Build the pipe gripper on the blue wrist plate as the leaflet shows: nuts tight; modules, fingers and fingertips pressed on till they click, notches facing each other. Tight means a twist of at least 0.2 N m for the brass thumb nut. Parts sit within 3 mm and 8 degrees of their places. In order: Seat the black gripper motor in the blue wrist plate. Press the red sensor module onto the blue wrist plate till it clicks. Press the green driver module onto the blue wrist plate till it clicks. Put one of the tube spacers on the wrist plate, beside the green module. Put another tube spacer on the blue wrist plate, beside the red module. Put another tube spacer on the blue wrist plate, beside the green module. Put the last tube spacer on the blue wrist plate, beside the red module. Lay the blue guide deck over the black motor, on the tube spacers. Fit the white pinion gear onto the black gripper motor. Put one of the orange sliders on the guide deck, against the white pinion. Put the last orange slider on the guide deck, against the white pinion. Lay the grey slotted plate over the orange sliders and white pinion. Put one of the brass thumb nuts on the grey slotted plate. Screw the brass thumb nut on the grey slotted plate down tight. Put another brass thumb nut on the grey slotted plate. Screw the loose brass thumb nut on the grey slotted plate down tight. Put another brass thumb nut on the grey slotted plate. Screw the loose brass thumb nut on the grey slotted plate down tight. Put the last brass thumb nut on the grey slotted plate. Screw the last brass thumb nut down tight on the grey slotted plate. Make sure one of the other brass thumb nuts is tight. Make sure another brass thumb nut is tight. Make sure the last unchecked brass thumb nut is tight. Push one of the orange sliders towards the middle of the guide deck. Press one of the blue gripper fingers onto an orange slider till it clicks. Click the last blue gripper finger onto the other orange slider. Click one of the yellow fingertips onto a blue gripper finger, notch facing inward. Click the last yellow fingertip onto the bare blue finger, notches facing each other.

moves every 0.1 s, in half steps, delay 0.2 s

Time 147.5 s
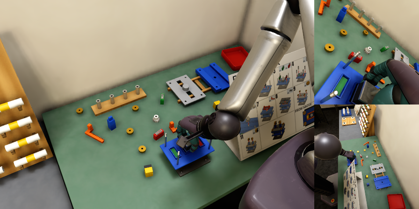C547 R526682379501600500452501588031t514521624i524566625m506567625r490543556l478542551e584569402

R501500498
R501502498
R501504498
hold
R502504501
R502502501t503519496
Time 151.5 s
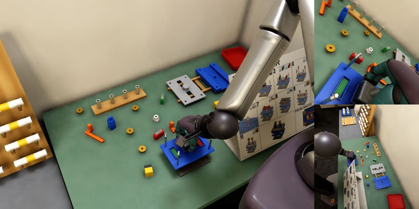C547 R525683379501600499451501587031t515521624i524567625m506567625r490543556l478542551e583568402

R500500496
hold
R501502498
R499502497
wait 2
R498498499
R501498498
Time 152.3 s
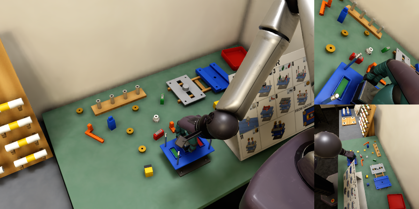C547 R525683379501600499452501587031t515521624i523566625m506566625r490543556l478542551e582568402

R501500498
hold
R501502498t501519496
R501504498
hold
R502500501
hold
R502498501
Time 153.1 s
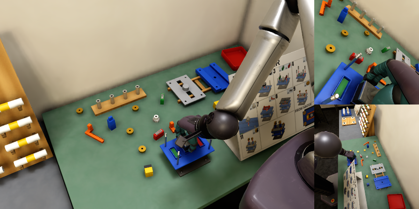C547 R525683379501600499451501587031t515520624i523566625m506566625r490543556l478542551e582568402

R504496500
hold
R504496500
R505494498
R503496497
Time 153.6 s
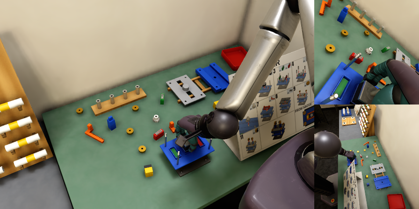C547 R525683380501600499451501587031t515521624i523566625m506567625r490543556l478542551e583567402

hold
R501502498
R501504498
hold
R502504496
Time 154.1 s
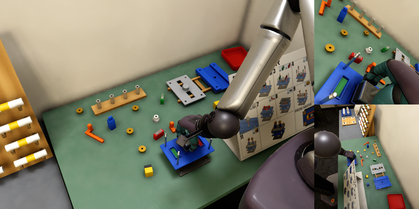C547 R526682380501600499451501587031t514521624i524566625m506567626r490543556l478542551e583567402

hold
hold
R498500495
R499498493
R500498491
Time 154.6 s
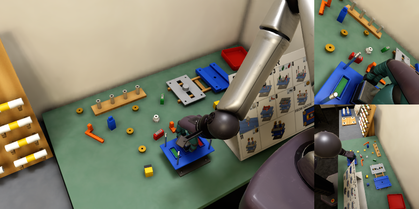C547 R526683380501600499451501587031t514521624i524566625m506567625r490543556l478542551e583568402

R497496492
R498498495
R500500500t502518496m500490497
hold
R502502501
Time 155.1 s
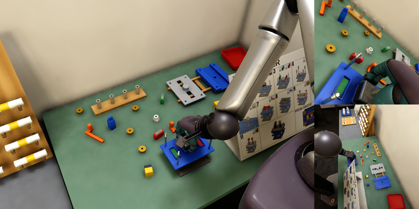C547 R525683379501600499452501587031t514521624i523567626m506568626r490543556l478542551e582568402

hold
R501504498
R499502497
R496500498
hold
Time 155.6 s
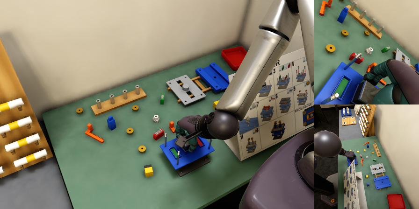C547 R525683379501600499451501587031t514521624i523567625m506567626r490543556l478542551e582567402

R497498497
R496496498
R500496500
R500500500
hold
R500502500
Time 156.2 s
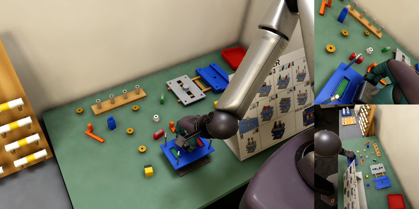C547 R525683379501600499452502588031t514521624i523566625m506566626r490543556l478542551e582567402

R500502500
R498502499
R496502498
R497500501t502520495i499492498m500492497
R502498501
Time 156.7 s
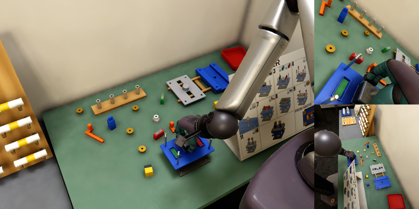C547 R525683380501600499451501587031t514520624i523566625m506566625r490543556l478542551e582567402

hold
R503500499
R503502499
hold
R500504500
R499502502
R501498503
R504498500
R504500500
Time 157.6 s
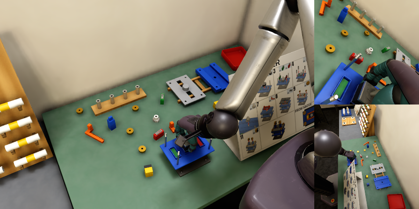C547 R525683380501600499451501587031t515520624i523566625m507565625r490543556l478542551e582567402

hold
R503502499
R503504499
R502502501
R504500500
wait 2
R503500497
R503502497
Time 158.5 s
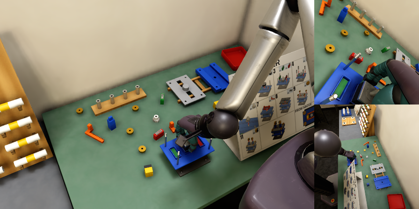C547 R525683380501600499451501587031t515520624i523566625m507566625r490543556l478542551e582567402

hold
R503500499
R504498500
hold
R504496495
hold
R502498496
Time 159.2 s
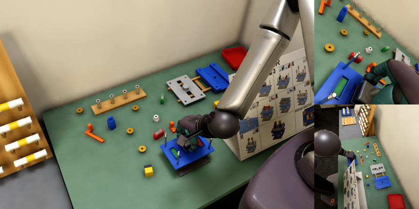C547 R526683380501600499451501587031t515520624i523566625m507566625r490543556l478542551e582567402

R500502496
hold
R499504497
R502502496
R502502496
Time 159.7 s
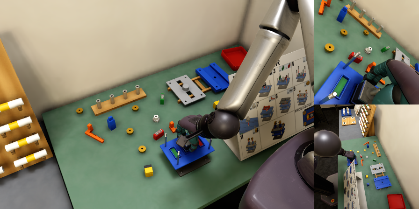C547 R526683380501600499451501587031t515521624i523567626m507567625r490543556l478542551e582567402

R502504496
R501502498
hold
hold
hold
R501498494
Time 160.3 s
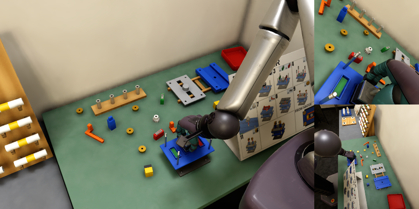C547 R526683380501600499451501587031t515521624i523567626m507567625r490543556l478542551e582567402

R500498491
hold
R499496493
R501496498
hold
hold
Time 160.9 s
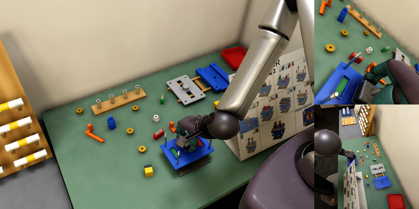C547 R525683379501600499451501587031t515521624i524567626m507568626r490543556l478542551e581567402

hold
R503494497501500503500t502516497
R503492497503500503500t502514497i500492498m499491497
Rt502513498i500493499m499492497
Rt501512498
Ri499494499m500494498
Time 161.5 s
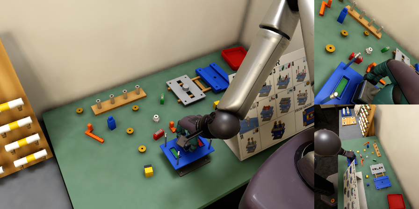C547 R526682379500600499451501587031t515521624i524567626m507567626r490543556l478542551e582566402

Rt501512498
hold
Rt501511498i499495499
hold
hold
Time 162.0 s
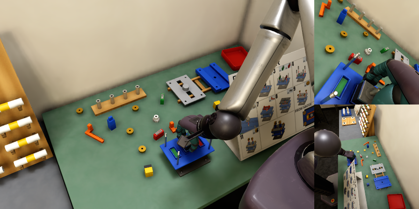C547 R526682379500600500451500587032t515520624i524567626m507567626r490543556l478542551e582567402

Rm499495498
R503498499502502501500
R503500499
R503502499
R501502498502500501500
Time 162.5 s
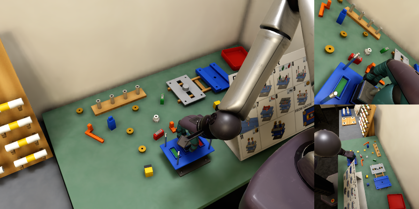C547 R526682379499600500452499588032t515520624i524567626m506567626r490543556l478542551e582567402

R501502498
R501502498
R503504499
R503504499
R503506499
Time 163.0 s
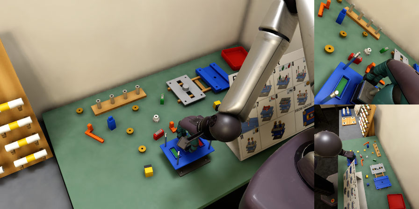C547 R526682379499600501452498588032t515520624i524567626m506567625r490543556l478542551e582568402

R503510499
R501498498
Rt500510499m500496500
hold
R503498499
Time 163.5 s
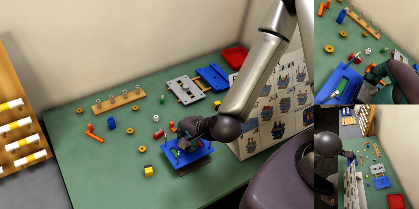C547 R526683379499600502452498588032t515520624i524567626m506566625r490543556l478542551e581568402

hold
hold
Rt500513497i500494498m500495498
R503500499t500516497i499493498m500493498
R501502498t500517496
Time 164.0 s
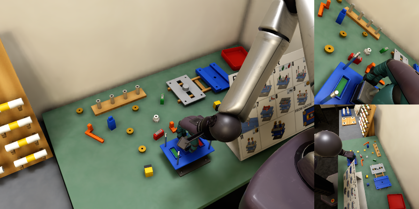C547 R526682379499600502452498588032t515520625i524567626m506566625r490543556l478542551e581568402

Ri499493498
R501504498
Rt501516497
hold
hold
hold
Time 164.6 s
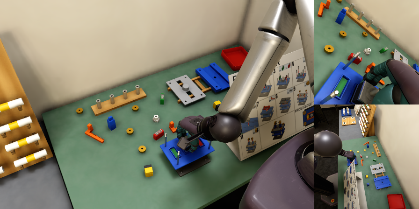C547 R526683379499600502452498588031t514520624i524566626m506566625r490543556l478542551e581568402

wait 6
Rt502517496
hold
hold
hold
hold
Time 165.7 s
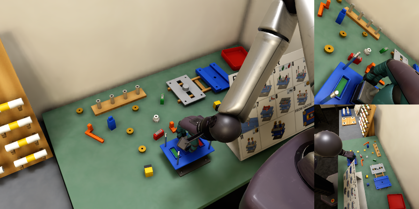C547 R526683379499600502452498588031t515520624i524566626m506566625r490543556l478542551e581568402

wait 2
R501494498496500498500
R501488498495500498500t502521495i499491498m500492498
R501482498t502522494i499490497
R503478499496502498500t502522495m499490497
R503482499498514499500i498489497m499490496
R503490499500530500500
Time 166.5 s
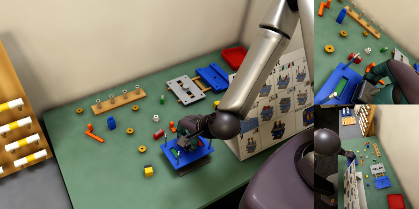C547 R526681379500600500452500588031t515521624i524567626m507567626r490543556l478542551e581566401

R501496498500542500500e477524507
R500498500500546500500
R501498498500548500500
R503496499500548500500
R503498499500550500500
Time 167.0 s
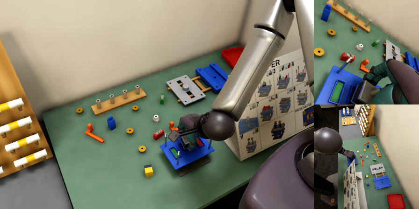C547 R526680379500600499472501596031t515521624i524567626m506567626r490543556l478542551e579567402

R501498498500550500500e478532505
R501498498501550498500
R501498498501548498500
R503498499501548498500
R503498497500548500500e486532502
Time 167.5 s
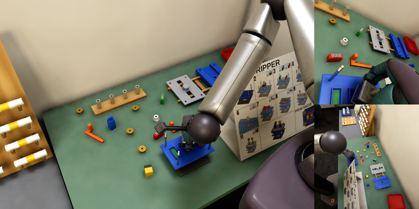C547 R526680379500600499506501600031t515521624i524567626m506567626r490543556l478542551e574573403

R503498499500550500500
R503498499500550500500
R501498498500550500500
R503498499500548500500
R503498499500548500500e495528502
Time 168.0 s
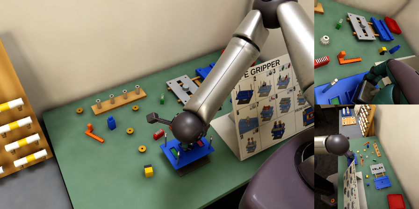C547 R526680379500600499539501592031t515521624i524567626m506567626r490543556l478542551e571578403

R503498499501548498500
R503498499501550498500
R503498499500550500500
R501498498500550500500e492512499
R503498499500548500500e486494496
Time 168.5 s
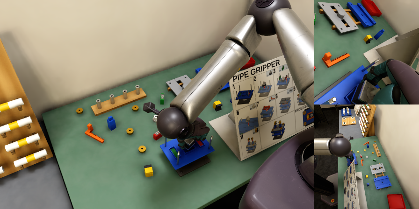C547 R526680379500600500567500574031t515521624i524567626m506567626r490543556l478542551e569583403

R503500499500542500500
R503502499500536500500
R503502499
hold
hold
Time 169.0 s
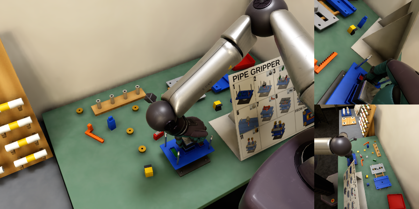C547 R526680379500600500586500551031t515521624i524567626m506567626r490543556l478542551e568584403

R501498498500502500500
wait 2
R502498501
R504500500
R504504500499500497500
R504506500
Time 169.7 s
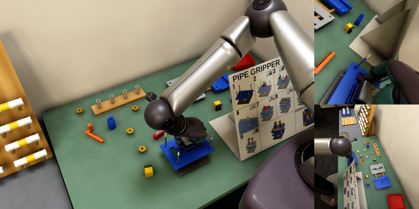C547 R526680379500600500587500548031t515521624i524567626m506567626r490543556l478542551e567585403

R503508499
R503508499
R503508499
R503508499
R503508499
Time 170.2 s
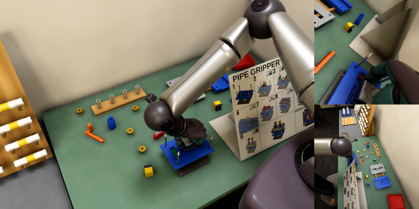C547 R527682379502600499588499548031t515521624i524567626m506567626r490543556l478542551e567586403

R501508498
R501512498
R501498498
hold
hold
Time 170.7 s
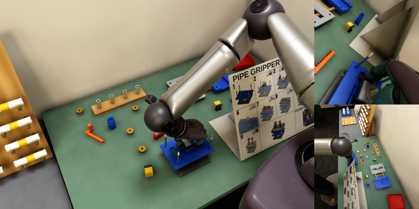C547 R527683379502600499588498548031t515521624i523566626m506566624r490543556l478542551e566586403

hold
hold
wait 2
R503498499501500503500t501520495i499491497m500491497
R503498497503500503500t500518496i499491498m500492498
R503500497t500517496i499492498
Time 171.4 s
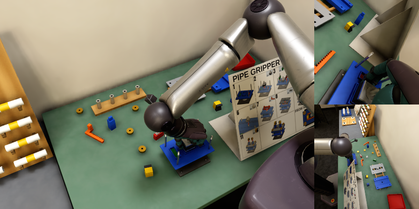C547 R527683379502600499587499548031t515521624i523566626m506566625r490543556l478542551e567586403

R503500497503500503500t501516496m499493498
Rt501516497
R503498499
Rt501515497i500493498m500494498
hold
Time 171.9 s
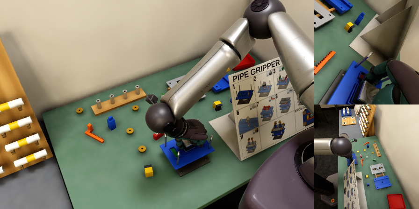C547 R527682379500600501587500549031t514520624i524566626m506566625r490543556l478542551e567586403

hold
R500500500
R501500498
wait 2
R503498499
hold
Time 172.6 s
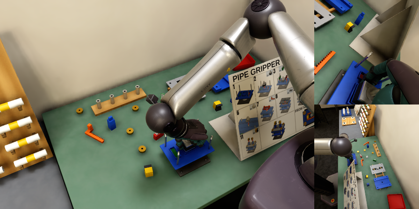C547 R527682379500600501587500549031t514520624i524566626m507567625r490543556l478542551e567586403

R504500500
hold
R502500501500498500500
R500498500500500500500
R500498500500502500500t502515497m499494499
R500500500
R500500500500500500500
R499500497
hold
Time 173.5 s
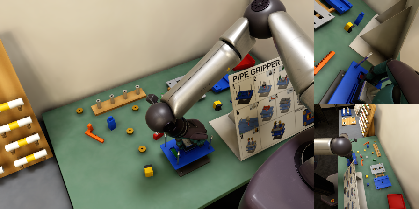C547 R527682379500600501588500548031t515520624i524566626m506567625r490543556l478542551e567585403

R502498496
R502500496501502503500
R503500497501500503500
R503498497499498502500
R503500497500498500500
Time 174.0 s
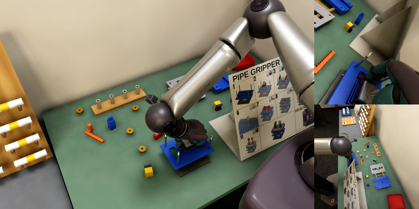C547 R527682379500600501587499548031t515520624i524566626m506567626r490543556l478542551e567585403

R504500500500502500500
hold
R502498501
R500498500500500500500
hold
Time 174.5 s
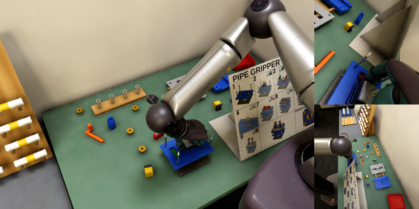C547 R527682379500600501588500548031t515520624i524566626m506566625r490543556l478542551e567585403

hold
hold
Rt502512498i498494499m500495499
Rt501510498i499495499m500496499
R503500499t501508499i499496499m500497499r500500501l501500501
Rt500507499m500498499r500499502
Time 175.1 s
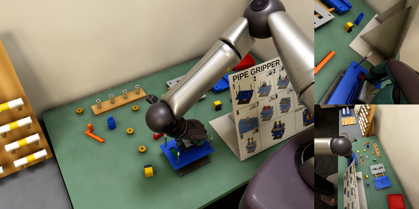C547 R527682379500600501588500548032t516520624i524567626m506566626r490543556l478542551e567585403

Rt500506499r500499502l501499502
Ri500497499r500499502l500499502
Rt500506499m500499500r500499502l500499502
Rr500499502l500499502
Rt500506499r500499502
Rr500500502l501500501
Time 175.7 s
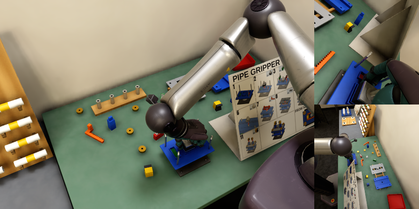C547 R527682379500600501588500548032t515519624i524567626m506566625r490542559l478541553e567585403

Rl501500501
Rt500505500
Rr500500501
Rl500500501
hold
hold
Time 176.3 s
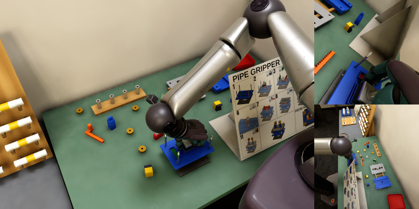C547 R527682379500600501588499548033t515518625i524566625m506566625r490541562l479540556e567585403

Rt500504499i500498500
Rt500501500i500499500
Rt500499500i500501500m500501500
Rt500497500i500504500m500504500
Rt500495500i500507500m500507500
R500500500t500496500i500509500m500510500r500500502l500500501
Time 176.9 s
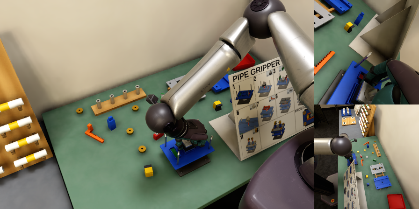C547 R527682379500600501588499548035t515517625i524567626m506567625r490541562l479540556e567585403

Rt500501500i500506500m500506500l500500502
Rr500500502
Rt500503500r500500502
Rl500500501
Rr500499501
Rr500499501
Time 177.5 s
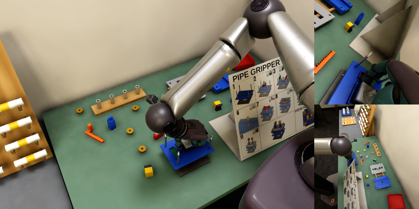C547 R527683379500600501588500548045t515517625i524576626m506576625r490541565l478540559e567585403

Rl501499501
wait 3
R503496499
R503484499
R503466499
R503446499
R503432499
R503432499e510440493
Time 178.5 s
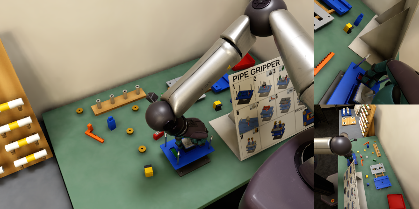C547 R527680379500600501588500548045t515517625i524576626m506576625r490540566l479539560e567584403

R503442499e502434490
R501462498e498448490
R501478498
hold
hold
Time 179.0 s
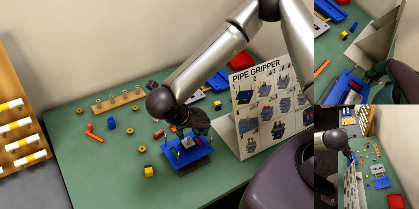C547 R527669379500600501588500548045t515517625i524576626m506576625r490540566l479539560e569573402

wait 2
Ri500501500m500499500
Rt500494500i498509501m499490495
Rt499483501i495519501m499475479
Rt500475499i495524499m500470460
Rt500478497i494519496m501482462
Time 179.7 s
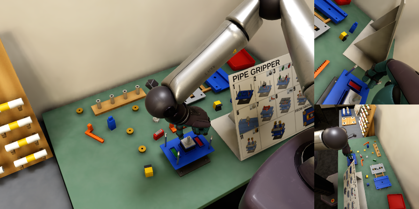C547 R527668379500600501588500548047t515513625i523583627m506569622r490540566l479539560e568572401

Ri495510497m501494474
hold
Rm500499495
hold
R492494507498498499500t500517502i500488502
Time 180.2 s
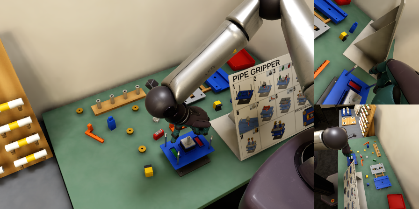C547 R527668379500600501588500548072t515488623i515606623m506544576r490540566l479539560e568572401

R475484522495496496500
R449474541493492490500t500515501i500487501e464478486
R425468561491486485500t500510500i500489500e441468476
R412492568489484480500t500505500i500489500
R416538565490482478500t500505500i500491500
